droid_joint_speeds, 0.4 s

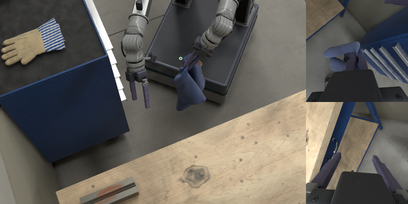R joints -11 82 117 14 -54 36, 767 14 928, 54 30 -79, -33 -78 -52, 80. L joints 7 2 8 28 -68 -5, 556 127 920, 42 -39 -82, 2 -90 44, 7. Torso joints 626. Camera 1436 458 2708, -35 -20 -91, -39 92 -6

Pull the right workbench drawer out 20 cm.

[0.00, 0.001, 0.001, 0.00, 0.00, 0.00, 0.00, 0.00, 0.001, 0.000, 0.01, 0.00, 0.00, 0.93, -0.095]
